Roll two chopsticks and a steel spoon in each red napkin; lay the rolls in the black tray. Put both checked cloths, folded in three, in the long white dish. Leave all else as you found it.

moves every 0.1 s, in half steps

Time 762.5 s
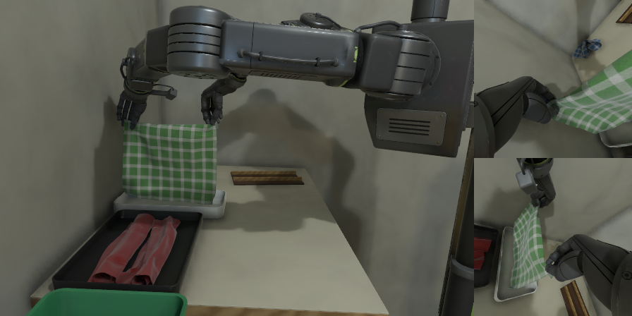C514 R484529470496600504423495564000t514537603i517548606m503544604r489541603l477542592e554469509 L432534473469595509523516404000t513461601i517450605m503450604r489454602l476453592e487489383

hold
hold
hold
hold
hold
R504500499 L504502500
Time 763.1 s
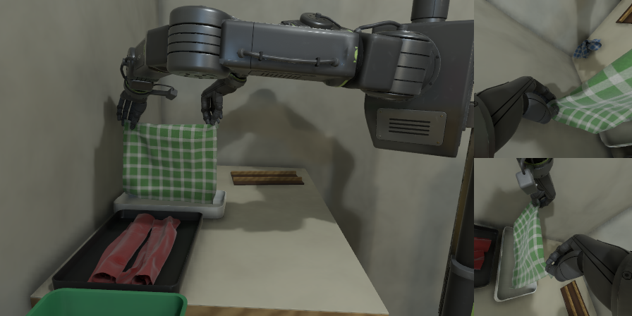C514 R484529470496600504423495564000t514537603i517548606m503544604r489541603l477542592e554469509 L432534473469595509523516404000t513461601i517450605m503450604r489454602l476453592e487489383

R504504499 L504506502
R502510498 L503512504
R502514498 L503516504
R502518498498500502500 L503522504
R502522498 L501526506
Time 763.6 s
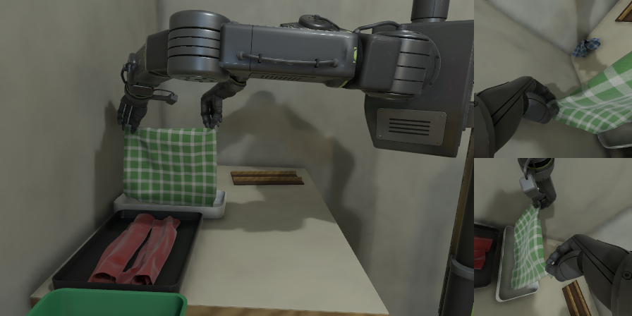C514 R484532469495600503423495564000t514537603i517548606m503544604r489541603l477542592e553471509 L432538474469595509523516404000t513461601i517450605m503450604r489454602l476453592e487490383

R504524502 L501528508502500500500
R503526506e493526505 L503526510
R504524513e497528512 L504526513
R504524517e498530516 L504526517
R505522523 L505524523
